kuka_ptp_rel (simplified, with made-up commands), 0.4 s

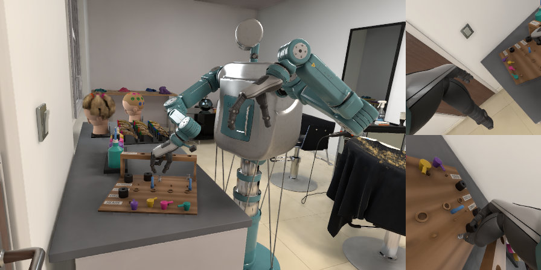R joints 63 6 -87 82 20 -100 90, 495 -42 62, -2 -22 -98, 94 -33 5, 11, tips 15 29 124, 15 66 125, 7 44 74. L joints 39 69 -4 117 76 -91 14, 438 381 339, 0 0 -100, -97 26 0, 96, tips 15 12 123, 21 -106 124, 4 -106 125. Torso joints 365. Base. Camera 976 883 476, -58 -78 -24, -81 59 6

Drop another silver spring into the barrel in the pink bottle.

R: PTP_REL {A1 -0.87, A2 0.29, A3 -0.26, A4 -0.17, A5 -0.68, A6 0.36, A7 0.73}
R: GRIP(11.2)
L: PTP_REL {A1 0.01, A2 0.01, A3 0.01, A4 0.06, A5 0.01, A6 -0.02, A7 0.05}
